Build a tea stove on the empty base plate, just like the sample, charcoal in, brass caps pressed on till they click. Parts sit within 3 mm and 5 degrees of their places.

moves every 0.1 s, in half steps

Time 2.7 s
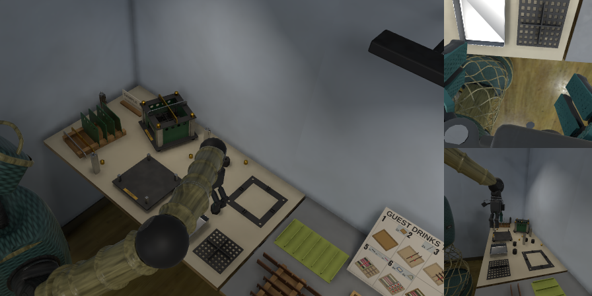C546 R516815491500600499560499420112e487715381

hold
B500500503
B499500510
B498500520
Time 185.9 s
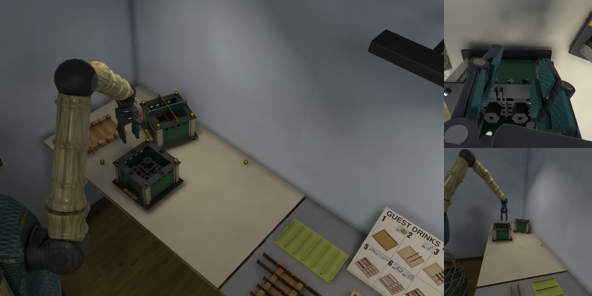C546 R428844589501600500586499551045e416704501

R419542494499534501500e418514527
R417544497500534500500e423516525
R418550496500534500500
R421556496500534500500
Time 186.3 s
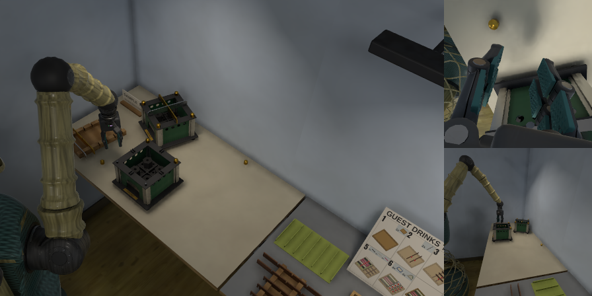C546 R410855588501600499596499527045e398707507

R426564495500532500500
R435568495501528501500
R458560498501518501500
R479544499500510500500
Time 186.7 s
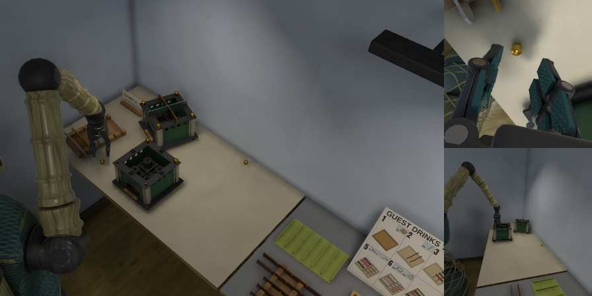C546 R398868587501600499599499510045e385715515

R493522499
hold
R500500500
hold
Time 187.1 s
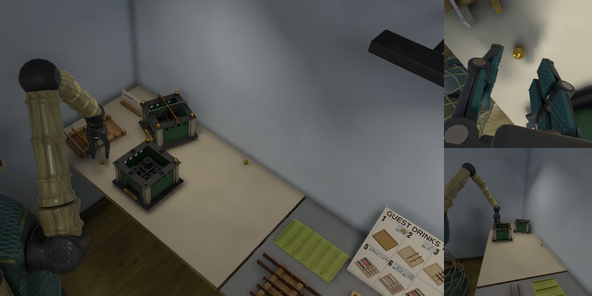C546 R397871587501600499600499508045e385716516

hold
R500498500
hold
R501498499
hold
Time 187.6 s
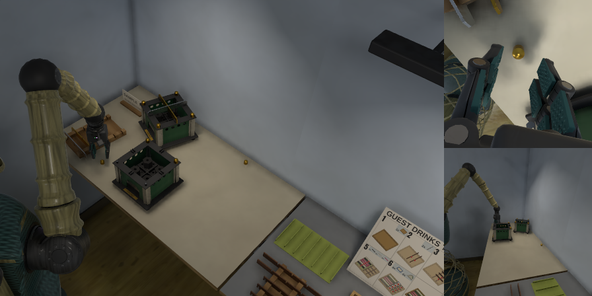C546 R398871587501600499600499509045e385716516

R500498500
hold
hold
R499536501501500501500
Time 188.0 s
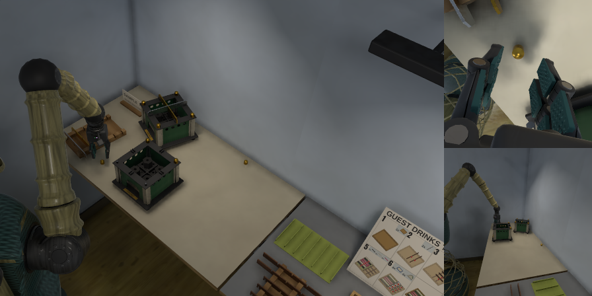C546 R398870587501600499600499509045e385716516

R499568504
R499568504
R499546501
R500520497
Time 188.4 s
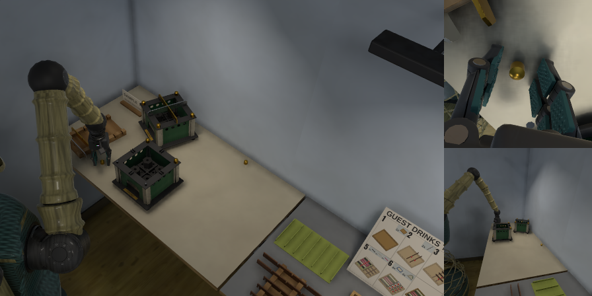C546 R397883588500600500600500509045e387723524

R500506497
hold
R500500500500500500460
R499498499500500500460
R500500500500500500460
